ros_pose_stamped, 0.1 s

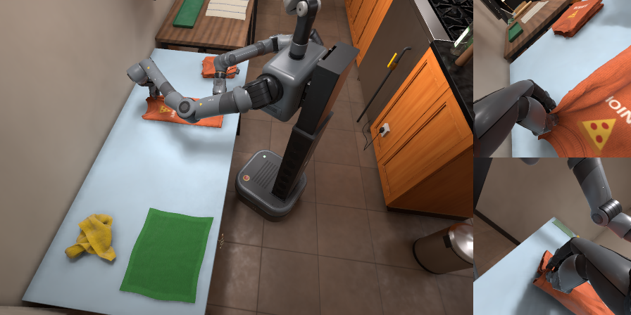R 359 116 856, -14 24 -96, -48 83 28, 0, tips 17 43 121, 25 59 124, 6 59 124, -13 54 121. L 679 300 860, -9 15 -98, -50 85 18, 1, tips 18 -42 121, 25 -59 125, 6 -59 124, -13 -54 121. Base. Camera -284 856 1841, 31 -44 -84, -79 -61 2
right_pose: {position: {x: 0.3588, y: 0.1158, z: 0.8565}, orientation: {x: 0.259, y: -0.955, z: -0.136, w: 0.038}}
right_gripper: {position: 0.0000}
right_thumb: {thumb_x: 0.0175, thumb_y: 0.0428, thumb_z: 0.1209}
right_index: {index_x: 0.0245, index_y: 0.0585, index_z: 0.1243}
right_middle: {middle_x: 0.0056, middle_y: 0.0589, middle_z: 0.1243}
right_ring: {ring_x: -0.0132, ring_y: 0.0539, ring_z: 0.1213}
left_pose: {position: {x: 0.6786, y: 0.2999, z: 0.8597}, orientation: {x: 0.260, y: -0.962, z: -0.086, w: 0.023}}
left_gripper: {position: 0.0012}
left_thumb: {thumb_x: 0.0179, thumb_y: -0.0417, thumb_z: 0.1215}
left_index: {index_x: 0.0246, index_y: -0.0595, index_z: 0.1245}
left_middle: {middle_x: 0.0056, middle_y: -0.0594, middle_z: 0.1243}
left_ring: {ring_x: -0.0132, ring_y: -0.0543, ring_z: 0.1214}
base: {forward: 0.0000, left: 0.0000, turn_left: 0.000}

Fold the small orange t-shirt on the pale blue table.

right_pose: {position: {x: 0.3649, y: 0.1053, z: 0.8498}, orientation: {x: 0.258, y: -0.954, z: -0.144, w: 0.042}}
right_thumb: {thumb_x: 0.0204, thumb_y: 0.0615, thumb_z: 0.1120}
right_index: {index_x: 0.0235, index_y: 0.0434, index_z: 0.1183}
right_middle: {middle_x: 0.0056, middle_y: 0.0515, middle_z: 0.1211}
right_ring: {ring_x: -0.0134, ring_y: 0.0544, ring_z: 0.1212}
left_pose: {position: {x: 0.6844, y: 0.2905, z: 0.8529}, orientation: {x: 0.260, y: -0.961, z: -0.093, w: 0.023}}
left_gripper: {position: 0.0000}
left_thumb: {thumb_x: 0.0200, thumb_y: -0.0619, thumb_z: 0.1123}
left_index: {index_x: 0.0236, index_y: -0.0437, index_z: 0.1185}
left_middle: {middle_x: 0.0056, middle_y: -0.0523, middle_z: 0.1209}
left_ring: {ring_x: -0.0133, ring_y: -0.0541, ring_z: 0.1213}
